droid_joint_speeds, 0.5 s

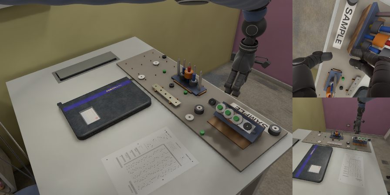R joints 93 82 -117 66 -69 10 -81, 541 -961 122, -2 1 -100, -92 40 3, 46, tips 0 -35 159, 15 33 160, -15 33 160. Torso joints 792. Base. Camera -230 -836 705, 72 25 -65, 27 -96 -7

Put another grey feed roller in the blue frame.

[-0.18, -0.02, -0.09, -0.45, 0.17, 0.27, -0.61, 0.70, 0.000, 0.000, 0.000, 0.000, 0.000, 0.000, 0.000, 0.000, 0.000, 0.000, 0.000, 0.000, 0.000]
